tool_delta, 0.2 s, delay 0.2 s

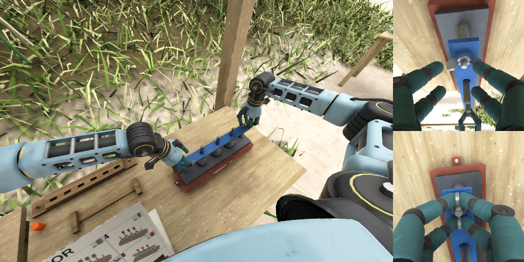R 234 506 460, -1 100 1, 46 1 -89, 0, tips 18 -8 130, 19 6 130, -19 8 131, -19 -6 131. L -42 482 262, 43 87 23, -46 0 89, 35, tips 19 25 131, 19 -26 131, -19 -25 131, -19 26 131. Base. Camera 676, 0 77 64, 100 0 0

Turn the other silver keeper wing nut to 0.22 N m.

R501500500500500541501t501524486i500466473m500462471r500532478 L500504501528529569487t499492499i500509498m500510498r500490498 B500500500
